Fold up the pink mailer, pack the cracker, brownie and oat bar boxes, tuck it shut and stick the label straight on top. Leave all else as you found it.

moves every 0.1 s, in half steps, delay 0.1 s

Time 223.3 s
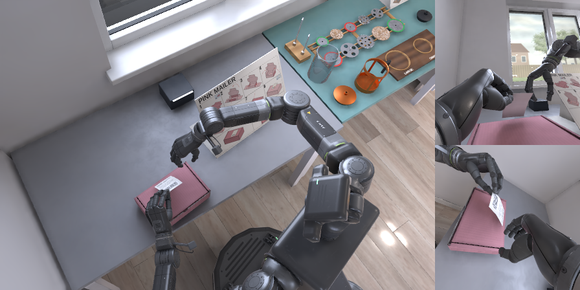C564 R487824385503600492406500466033t515523624i521571626m504571626r487572622l472574609e583781419 L470819353513529595546583468000t515458624i521447625m504448625r488452621l473449609e474793230

L504512499
L506512498501498498500
L508516493
L513518488e500500500
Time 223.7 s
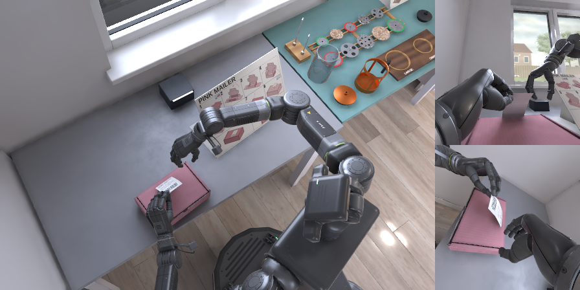C564 R487824385503600492406500466033t515523624i521571626m504571626r487572622l472574609e583781419 L471822352512527596550581471000t515458624i521447625m504448625r488452621l473449609e475796231

L514520483498500499500
L515522485
L513524488
L512524490498502499500
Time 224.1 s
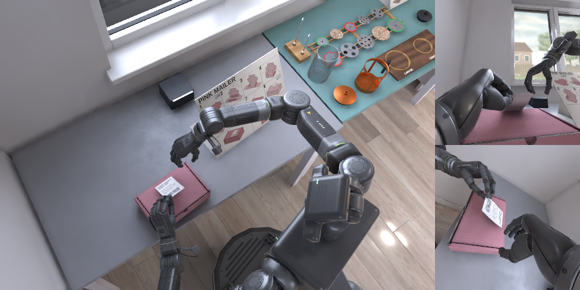C564 R487823385503600492406500465033t515523624i521571626m504571626r487572622l472574609e583781419 L473826350512528595551581470000t515458624i521447625m504448625r488452621l473449609e476796230

L510522491
L507520494498500499500
L505512496
hold
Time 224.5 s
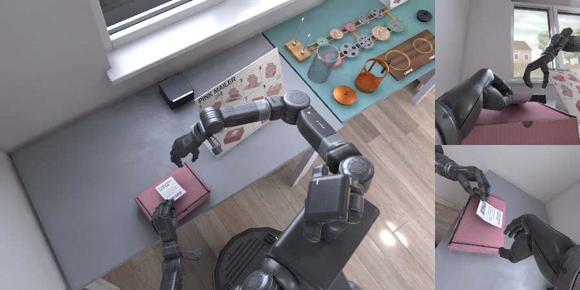C564 R487824385503600492406500466033t515523624i521571626m504571626r487572622l472574609e583781419 L474831348513529595552580469000t515458624i521447625m504448625r488452621l473449609e476797230

hold
R474500474501492502500
R448506448502484501500e436498466
R433512432502480501500e420500452
